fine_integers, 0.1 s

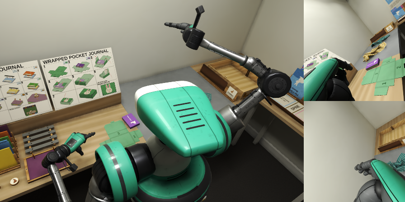R 459 -268 667, 97 22 -15, 17 -95 -25, 96, tips 15 -12 123, 21 106 124, 4 106 125, -13 107 122, -28 104 102. L 393 213 128, 31 -50 -81, -40 70 -59, 72, tips 15 12 123, 15 -105 124, 6 -44 75, -10 -40 66, -21 -39 60. Base. Camera -315 336 1066, 61 -42 -67, -49 -87 10
45925,-26788,66654,-21688,439,-18179,9600,1495,-1203,12307,2111,10564,12424,395,10632,12533,-1255,10668,12163,-2809,10437,10222,39286,21277,12827,-7300,27296,-8808,7180,1511,1228,12299,1495,-10532,12368,603,-4372,7467,-984,-3984,6626,-2137,-3879,5998,0,0,0

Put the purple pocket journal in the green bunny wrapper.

45937,-26787,66695,-21683,441,-18189,9600,1492,-1200,12307,2113,10562,12425,393,10631,12533,-1256,10666,12164,-2810,10436,10223,38813,21497,12489,-7311,27519,-8801,7202,1503,1196,12310,1483,-10554,12420,633,-4361,7469,-986,-3986,6664,-2116,-3878,5983,4,10,-1
